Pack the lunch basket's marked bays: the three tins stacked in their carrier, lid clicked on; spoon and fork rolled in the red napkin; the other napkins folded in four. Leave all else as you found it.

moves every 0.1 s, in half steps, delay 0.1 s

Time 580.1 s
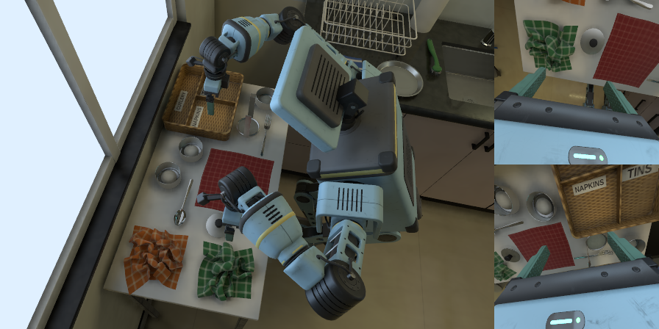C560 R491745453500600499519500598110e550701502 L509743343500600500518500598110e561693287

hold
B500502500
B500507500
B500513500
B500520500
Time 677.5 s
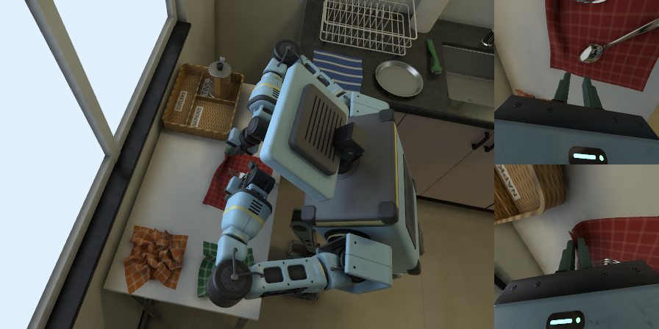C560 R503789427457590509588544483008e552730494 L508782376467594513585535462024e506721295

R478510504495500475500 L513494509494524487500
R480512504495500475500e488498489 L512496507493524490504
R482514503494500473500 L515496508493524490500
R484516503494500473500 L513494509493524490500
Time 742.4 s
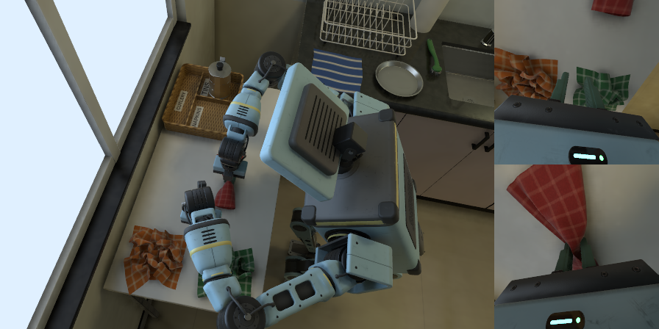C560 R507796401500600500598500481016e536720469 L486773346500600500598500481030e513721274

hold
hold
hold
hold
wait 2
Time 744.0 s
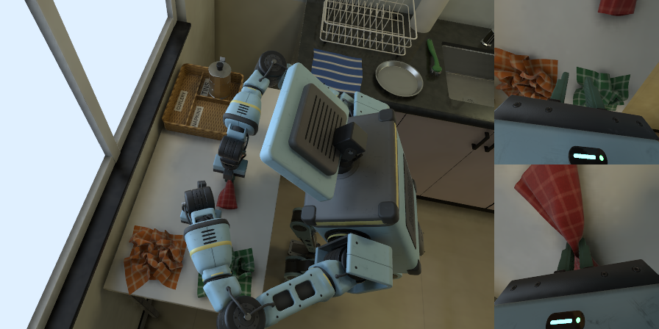C560 R507794401501600500598499481010e537719469 L486773346500600500598500481030e513721274

R500492500
R500488500500500500500
R499482502
R499478502
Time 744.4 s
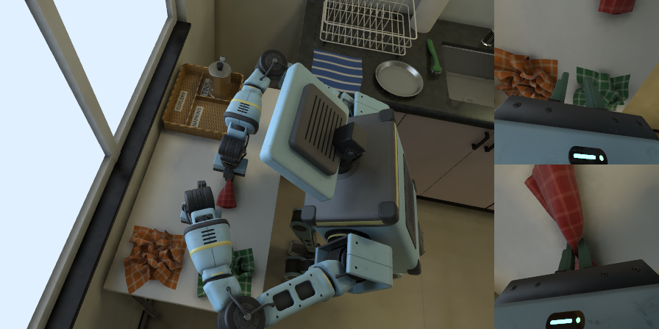C560 R506791401500600500598500481008e537718470 L486773346500600500598500481030e513721274

R499478502
R499478502
R499478502
R499476502
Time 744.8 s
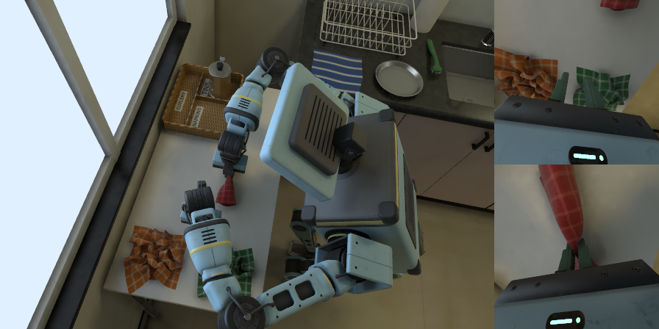C560 R506786402500600500598500481008e538716470 L486773346500600500598500481030e513721274

R499476502e506484500
R499478502e506484500
R499484502e503488497
R498488501e502494499
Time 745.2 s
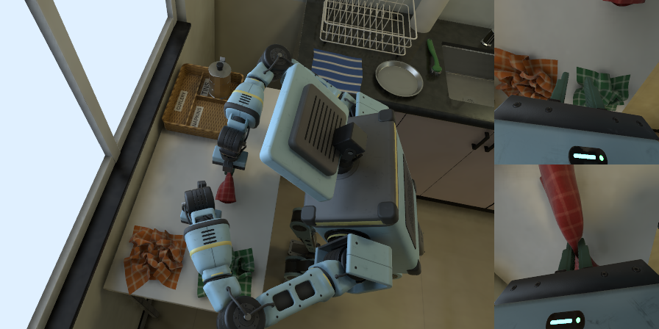C560 R506782403500600500598500481008e539713470 L486773346500600500598500481030e513722274

hold
R500498500
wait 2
R495490504
R488480508501500502500
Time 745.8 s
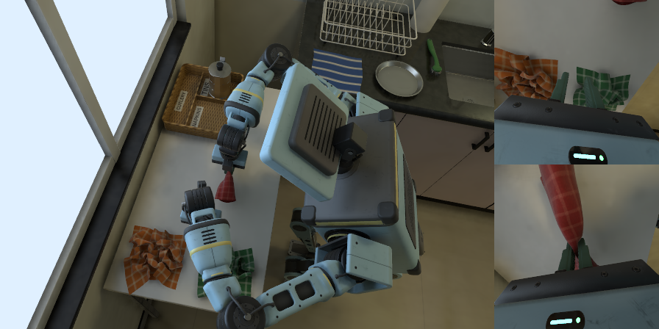C560 R506781403500600500598500481008e540713470 L486773346500600500598500481030e513722274

R483468511501500504500
R477460515499500504500
R474460518499500504500
R470464519502500506500
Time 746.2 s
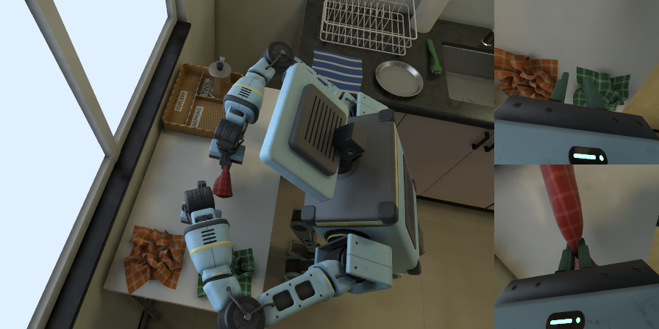C560 R501774406497600500598503481008e541710472 L486773346500600500598500481030e513722274

R467470522502500508500
R462476526502500508500
R460486528502500508500
R459492531502500508500
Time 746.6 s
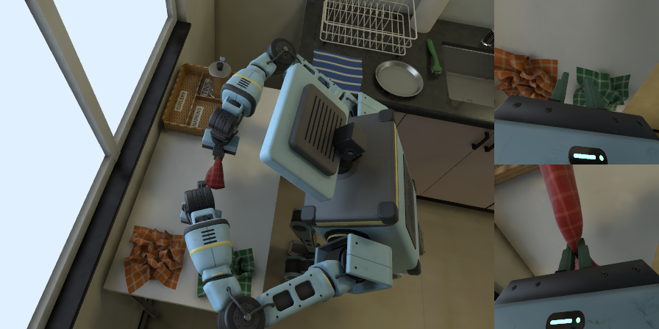C560 R494768411492600502598508481008e542709473 L486773346500600500598500481030e513722274

R460496533500500508500e504498507
R460496533501500510500
R459496531503500510500
R459498531502500508500
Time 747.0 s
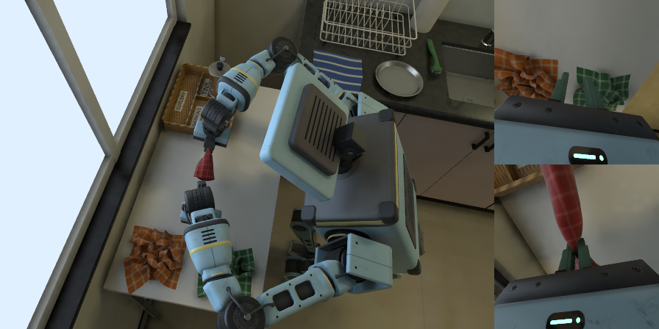C560 R485767418486599503597515481008e543709474 L486773346500600500598500481030e513721274

R459500531500500508500
R458498533501500510500
R459498531503500510500
R459498531503500510500
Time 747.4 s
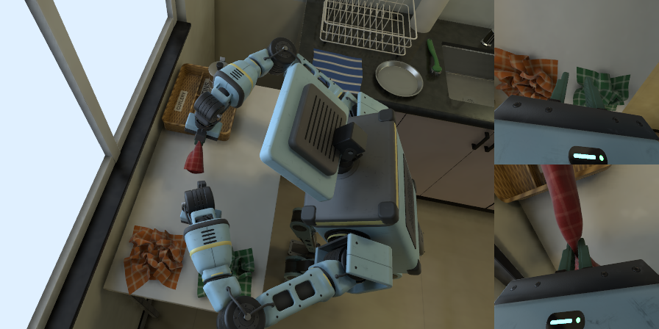C560 R476767425480598504596521481008e543711475 L486773346500600500598500481030e513721274

R459498531503500510500
R460498533501500510500
R462498534500500508500
R465498537502500508500
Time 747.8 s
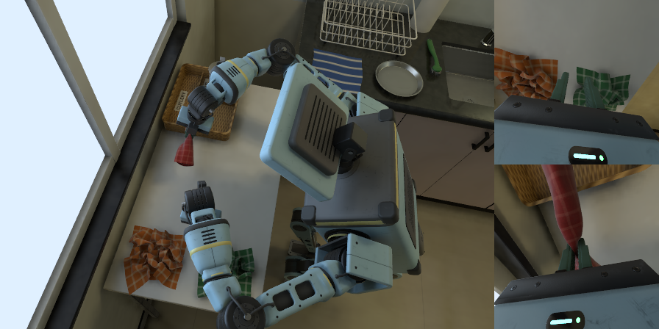C560 R467767431473596505594527481008e543713476 L486773346500600500598500481030e513721274

R466498539502500508500
R468500541500500508500
R473500542500500508500
R475500543502498508500e507500510
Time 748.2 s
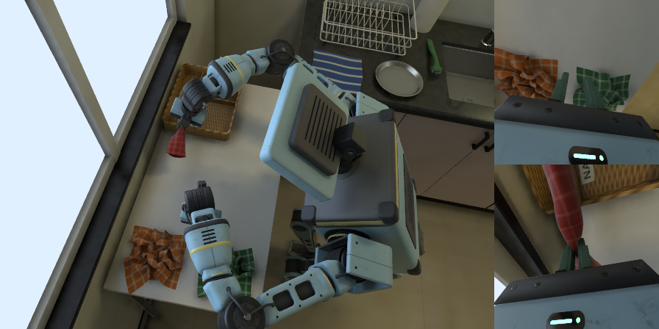C560 R460767440468594506593533482008e543715478 L486773346500600500598500481030e513721274

R480500546502498506500
R483498547502500506500
R488500550500500506500
R490502549
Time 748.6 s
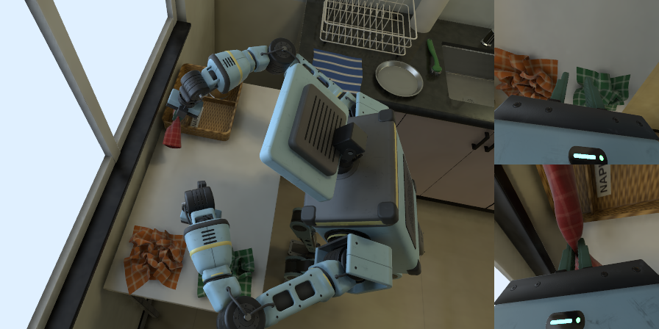C560 R456767450463593507591537483007e545716481 L486773346500600500598500481030e513722274

R491502548501500504500
R491500548502500506500
R494500550
R496502549501498504500
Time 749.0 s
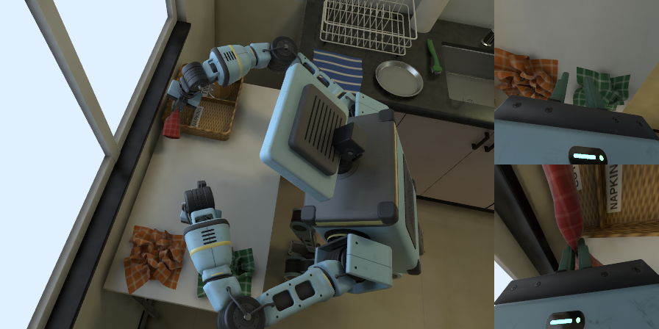C560 R454767461460591507590540483007e548718486 L486773346500600500598500481030e513722274

R498504549
R500502550501500502500
R503502551
R507502550
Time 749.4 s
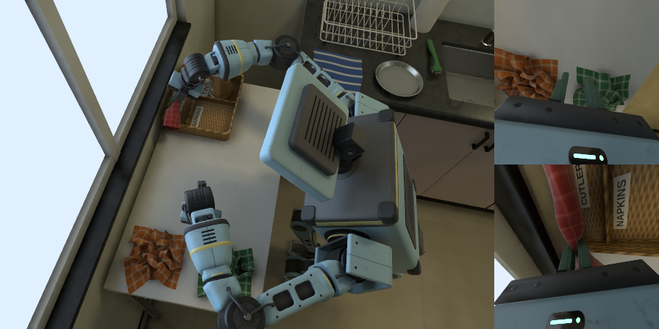C560 R454768472459591508589542484007e551720490 L486773346500600500598500481030e513722274

R508502548
R508502548
R508506548
R507514544
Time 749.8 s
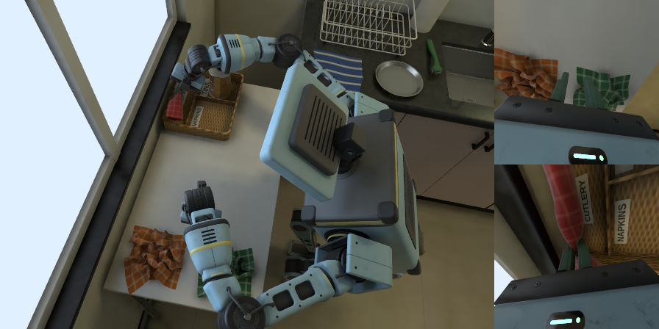C560 R455769482459591508589542484007e554721494 L486773346500600500598500481030e513722274

R503528530e509508510
R501538516
R500536506
R501526502
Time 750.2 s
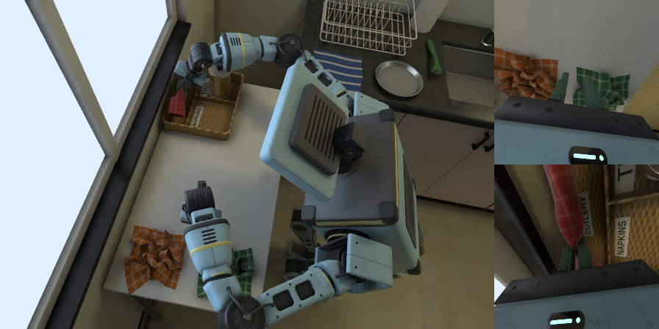C560 R456775488459591508589542484007e555724495 L486773346500600500598500481030e513721274

R500512500
hold
hold
hold
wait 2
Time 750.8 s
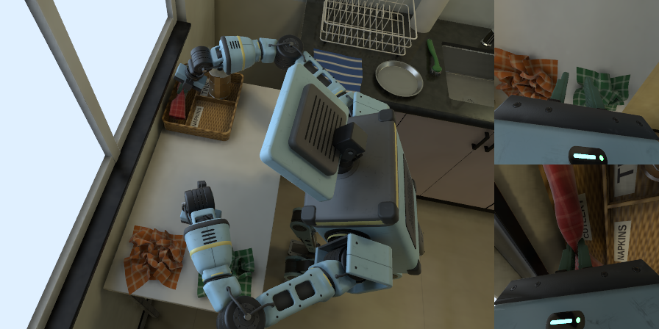C560 R456778488459591508589542484007e555725496 L486773346500600500598500481030e513721274

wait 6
R500504500
R500508500
R498512501
R498514501
